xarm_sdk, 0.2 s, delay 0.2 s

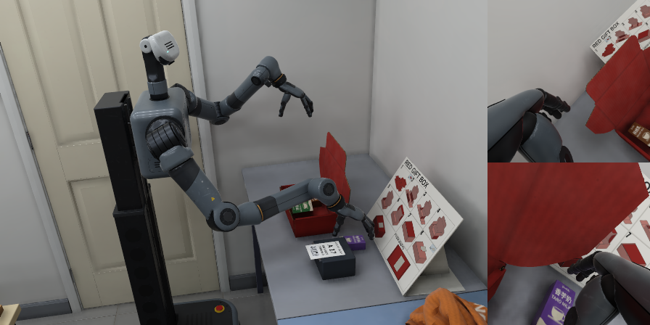R 669 -212 841, 0 0 -100, 99 -11 0, 96, tips 17 -13 122, 29 106 123, 6 107 125, -18 106 121. L 557 223 1148, 0 0 -100, -98 21 0, 96, tips 17 13 122, 29 -106 124, 6 -107 125, -18 -107 121. Base. Camera 257 -1491 1770, 4 90 -43, 99 -8 -8
right.set_servo_cartesian([669.4, -211.9, 840.8, 179.9, 0.0, 83.9])
right.set_gripper_position(850)
right.move_thumb(17.0, -13.2, 121.7)
right.move_index(29.1, 106.4, 123.3)
right.move_middle(5.6, 106.9, 124.6)
right.move_ring(-17.9, 106.4, 121.4)
left.set_servo_cartesian([557.2, 222.6, 1148.1, -179.9, 0.2, -101.8])
left.set_gripper_position(850)
left.move_thumb(16.7, 12.5, 121.7)
left.move_index(29.0, -105.8, 123.5)
left.move_middle(5.6, -107.2, 124.9)
left.move_ring(-18.0, -106.6, 121.1)
base.move(0.0, 0.0, 0.0)

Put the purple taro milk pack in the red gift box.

right.set_servo_cartesian([669.2, -210.9, 802.2, 179.9, 0.0, 83.2])
right.move_thumb(17.1, -13.9, 121.3)
right.move_index(28.8, 106.5, 123.2)
right.move_middle(5.6, 107.0, 124.5)
right.move_ring(-17.8, 106.6, 121.3)
left.set_servo_cartesian([557.3, 222.8, 1148.0, -179.9, 0.2, -101.8])
left.move_thumb(16.8, 12.6, 121.7)
left.move_index(28.8, -105.9, 123.8)
left.move_middle(5.6, -107.3, 124.8)
left.move_ring(-17.7, -106.6, 121.1)
